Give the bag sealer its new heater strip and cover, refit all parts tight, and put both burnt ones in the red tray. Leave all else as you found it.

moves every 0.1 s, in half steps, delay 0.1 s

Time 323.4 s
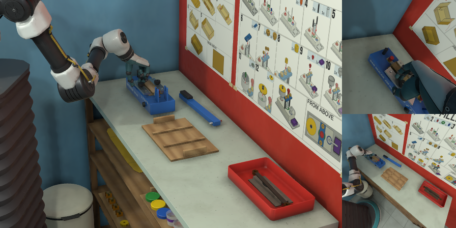C525 R463698751500600501574499567027t516528624i524567625m507573626r490540566l479539559e420665658

R543498459m499493498
R546500479m499492498
R532498508i498493499m500497500
R513496534i499496499m500500501
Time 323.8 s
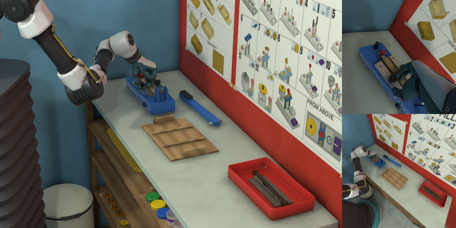C525 R471699746500600500574500567024t515527624i524567625m506566625r490540566l479539559e427663654

R486496549i500498500
R467498548i501500500m500501500
R452498534i500501501
R447496517t510505500
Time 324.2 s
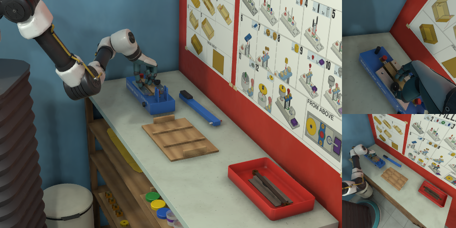C525 R467698753500600500574500567031t508520625i524565625m506566625r490540566l479539559e422663662

R461496491t510509499i500502500m500501500
R483498468t503504500i500501500
R511498450t499500500
R531498448
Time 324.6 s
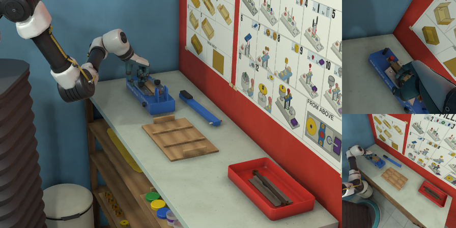C525 R463698751500600501574500567027t516528624i523567626m507573626r490540566l479539559e420665658

R545500458m499493499
R546500479i499496499m500492498
R532496508i499493498m500497499
R514496531i500498499m500501500
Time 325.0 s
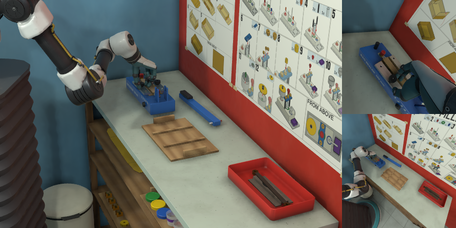C525 R471699746500600500574500567024t515527624i524566625m506565625r490540566l479539559e427663654

R486496549i500499500
R465498549i500501500
R450496535i500501501
R447496519t510504501
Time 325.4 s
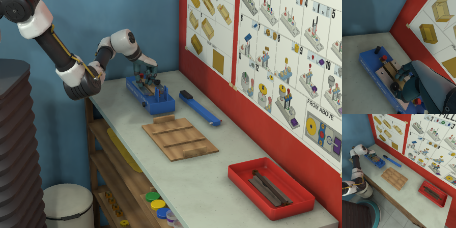C525 R467699753500600499574500567031t504520624i524566625m506567625r490540566l479539559e422663662

R460496494t514508501i500501501
R481498468t504504500
R509498451t500501500
R531498448t498499500
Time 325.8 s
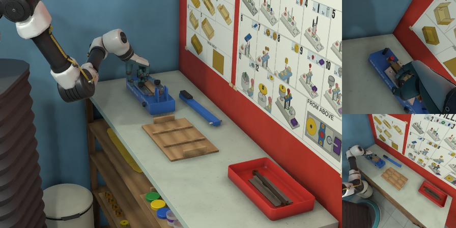C525 R462698751500600501574500567027t517528625i524567626m507573626r490540566l479539559e420665658

R547500457m499494499
R548500472i499498499m499491498
R532498488i498493498m500497499
Ri499498499
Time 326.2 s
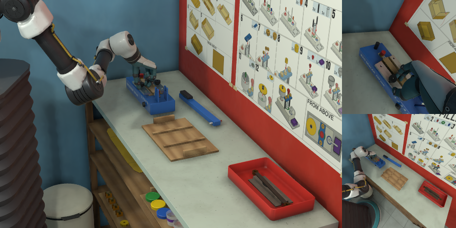C525 R471699745500600500574500567024t515527625i524566625m506566625r490540566l479539559e428663653

R501496502
Ri500501500m500501500
Rt500500499
hold
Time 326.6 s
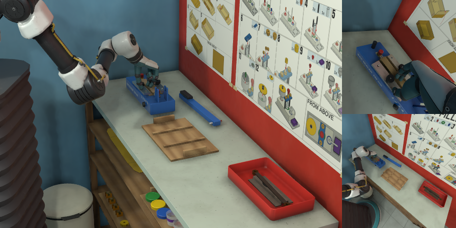C525 R471699745500600500574500567025t515527624i523567625m506567625r490540566l479539559e428662653

R496496501t500499500i500502501m500502501
R488496508m500502500
R480498517m500501500
R475498525
R476498524
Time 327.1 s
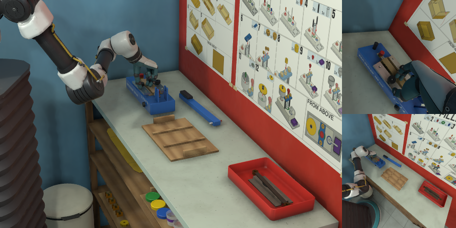C525 R469698747500600500574500567027t515526625i523568626m506568625r490540566l479539559e425663656

R482498516
Ri501500499
hold
hold
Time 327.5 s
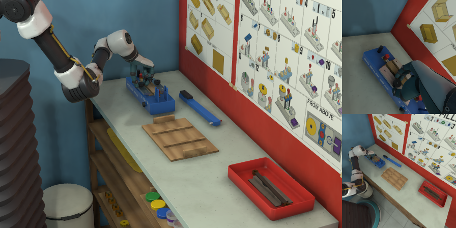C525 R466699750500600500574500567027t515525625i524568625m506568625r490540566l479539559e423664658

hold
Rt500506500i500497501m500496501
hold
Rt500506500i499496500m500495500
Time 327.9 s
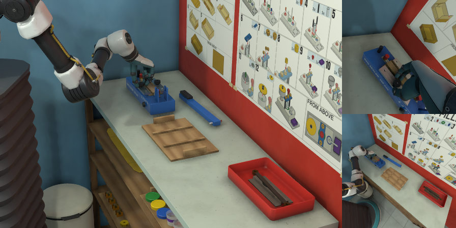C525 R466698750500600500574500567022t515528625i524566626m506565626r490540566l479539559e423664658

Rt500500499i499494500m500494500
Ri500499500m500494500
Rt500509498i500498499m500496498
Rt502523493i499492497m499492495r500500498l500500498
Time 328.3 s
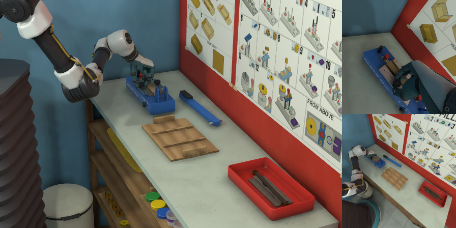C525 R467699750500600500574500567019t515528624i524563625m507562626r490540566l479539559e423664658

Rt504534487i498486495m499487493r500500497
Rt504535485i498486495m499485493r500500497l501500497
Rm499484492r500500497
Rt502530488i498487495m499486493r500500497l501501498
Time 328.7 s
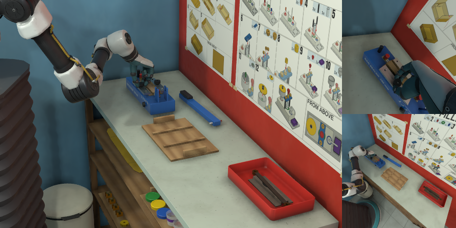C525 R466699750500600500574500567015t516532624i524562625m505562625r490540562l479539556e423664658

Rt503532486i497486495m500484493r500500497l500500498
Rr500500497l500500498
R500496500499504498500l500500498
R500496500499528498500t502533485m499484492r500501497l500501498
R500496500500556500500
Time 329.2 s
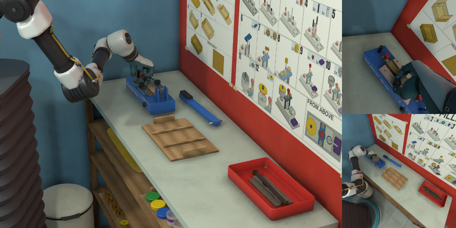C525 R466699750500600500575500566015t516531624i523562625m507562625r491540559l479540553e421664659

R500496500502574499500
R500496500500580500500r499501499l500501499
R501496497499582498500t507533485
R501496496499576498500t511532486i498488495m497482491r499501499l500501499
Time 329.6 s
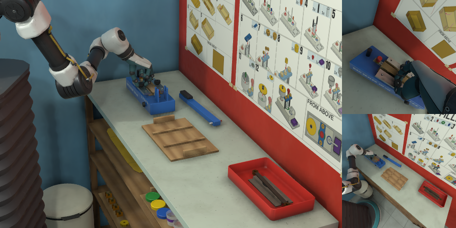C525 R466699751500600500596500526014t509532624i523560624m508564626r490541557l478541552e414663670

R500496494499552498500
Rt517532486i498491496m497479490r500502499
R501496491498510501500
Rt520532486m498477489
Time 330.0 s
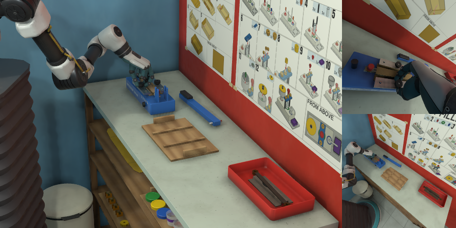C525 R466699751501600501600499499014t505533623i524557624m508566626r490543556l478542551e412661676

hold
Rt521533485m496477488
Rt510517495i498495498m497488495
Rt498500500i500499500m500499500
